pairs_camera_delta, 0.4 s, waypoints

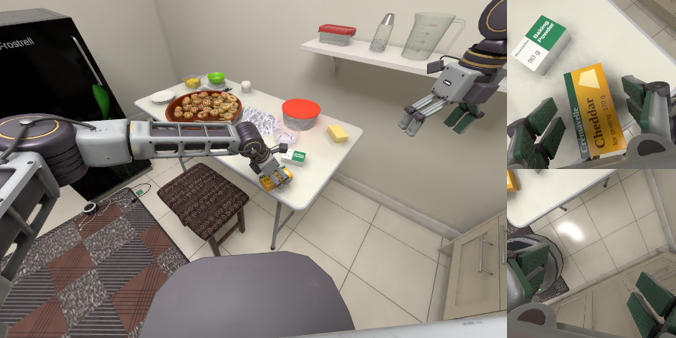R 439 -99 481, 1 69 72, 100 -6 5, 112. L 83 20 706, 43 43 79, 48 63 -61, 90. Camera 565, -1 -69 -72

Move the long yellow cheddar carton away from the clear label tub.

R: position x=+0 y=+0 z=+0 | L: position x=+1 y=+4 z=+5 rotation rx=+0.7 ry=+0.9 rz=-1.0
